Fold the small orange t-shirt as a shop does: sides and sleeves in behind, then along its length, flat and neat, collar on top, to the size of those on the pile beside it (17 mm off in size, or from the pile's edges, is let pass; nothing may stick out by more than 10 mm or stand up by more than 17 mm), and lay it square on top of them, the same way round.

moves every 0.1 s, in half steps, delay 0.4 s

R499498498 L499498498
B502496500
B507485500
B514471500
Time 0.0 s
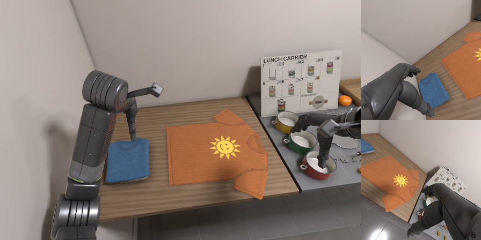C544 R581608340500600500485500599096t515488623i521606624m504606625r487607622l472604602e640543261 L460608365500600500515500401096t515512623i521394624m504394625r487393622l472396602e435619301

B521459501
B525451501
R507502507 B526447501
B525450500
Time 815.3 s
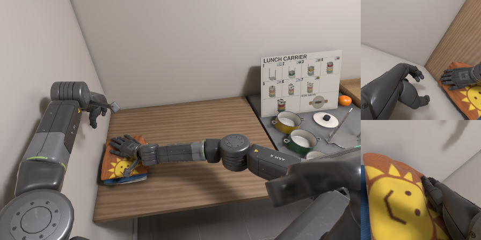C544 R433689392475594525426465557030t556604573i527644596m505653601r483642601l460623585e541636356 L424620383473596506489503401046t515483625i524423625m506422625r490459565l478461560e444580280

R503458501i500498502
R503448501i500499500
R503448498i500501498
R506452499
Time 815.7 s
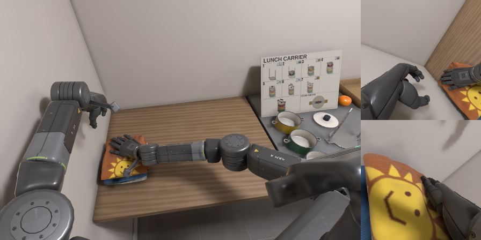C544 R433688392475594525426465557029t555604574i527643597m505653601r483642601l460623585e541636356 L424620383473596506489503401046t515483625i524423625m506422625r490459565l478461560e444580280

R509458499
R516466495499502498500e509478515
R529470494497508499500i500501500
R541472491496512498500
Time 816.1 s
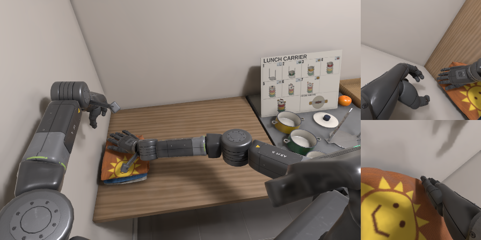C544 R433680392476594525425466557028t555604574i527642598m505653602r483642601l460623585e542632358 L424620383473596506489503401046t515483625i524423625m506422625r490459565l478461560e444580280

R555476487494514499500
R564476486494516499500i500500499
R574480483493520497500i500501498
R578482482493522497500i500500499
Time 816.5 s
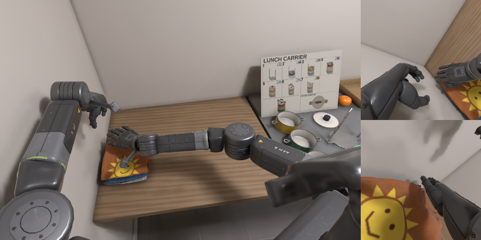C544 R436674391477594525426466559029t555604574i527643597m505653602r483642601l460623585e545628362 L424620383473596506489503401046t515483625i524423625m506422625r490459565l478461560e444580280

R577484480493520497500e541490529
R574484483493518497500i500499501
R568484481494516494500
R564486482495516496500
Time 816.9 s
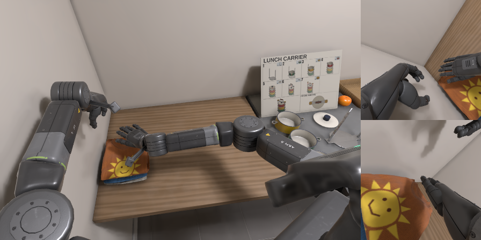C544 R447670389480595524433469567029t555604574i527644596m505653602r483642601l460623585e553627369 L424620383473596506489503401046t515483625i524423625m506422625r490459565l478461560e444580280

R561488481495514496500
R559488482494514499500
R558490483494512499500
R553490484494512499500
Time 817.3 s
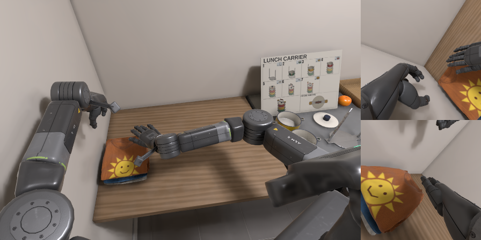C544 R461667386485596523441473576029t555604574i527643596m505653602r483642601l460623585e561626374 L424620383473596506489503401046t515483625i524423625m506422625r490459565l478461560e444580280

R550492486496510498500
R545492486496510498500e519494507
R541494486496508498500
R537494487496508498500
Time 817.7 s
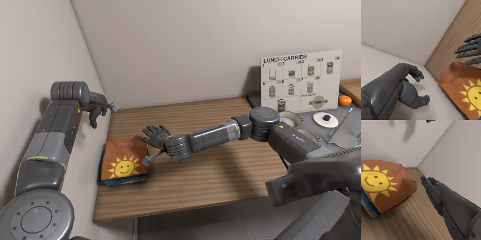C544 R472665382487597521448476582029t555604574i527643596m505653602r483642601l460623585e567626377 L424620383473596506489503401046t515483625i524423625m506422625r490459565l478461560e444580280

R531496490499506498500
R525498491499506498500
R516498495
hold
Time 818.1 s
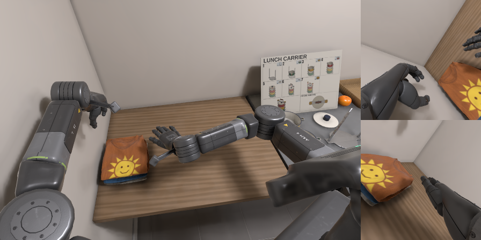C544 R481664380490598519454478586029t555604574i527643596m505653602r483642601l460623585e572625379 L424619383473596506489503401046t515483625i524423625m506422625r490459565l478461560e444580280

hold
hold
hold
hold
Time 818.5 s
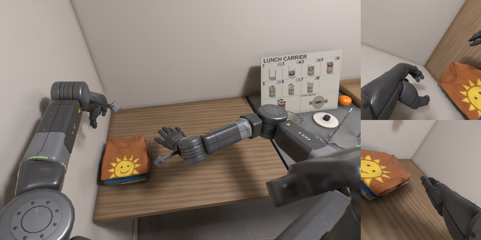C544 R486664378491598518457480588029t555604574i527643596m505653602r483642601l460623585e574626380 L424620383473596506489503401046t515483625i524423625m506422625r490459565l478461560e444580280

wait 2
L503494498t500506500i500494500m500495500
Lt500512500i500489500m500489500
L506490499t500516500i500484500m500484500
L507490500t500518499i500485500m500482500
L509488499t500518498i500484499m500482500
L509490499t500513498i500488499m500487500
L506490499
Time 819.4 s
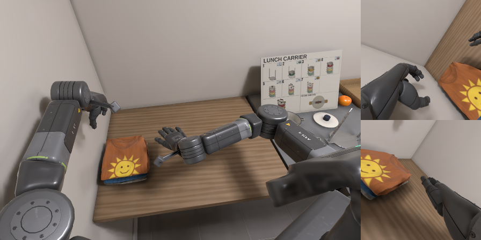C544 R486664378492598518457480588029t555604574i527643596m505653602r483642601l460623585e574626380 L424619383473596506489503401056t515488625i524418625m507418625r490459565l478461560e444580280

L506492499i500497500
Lt500501500
hold
hold
